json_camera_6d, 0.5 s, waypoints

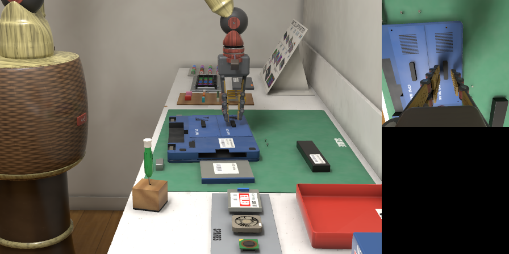R 129 -42 1711, 1 96 29, 100 -2 1, 28. Base. Camera 511, -1 -96 -28
{"arm": {"position": [0.129, -0.042, 1.711], "rotation": [-0.016, -0.286, 0.958, 1.000, -0.015, 0.012], "gripper": 0.028}, "base": [0.000, 0.000, 0.000]}

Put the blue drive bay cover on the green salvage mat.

{"arm": {"position": [0.130, -0.026, 1.717], "rotation": [-0.025, -0.285, 0.958, 1.000, -0.016, 0.021], "gripper": 0.028}, "base": [0.000, 0.000, 0.000]}
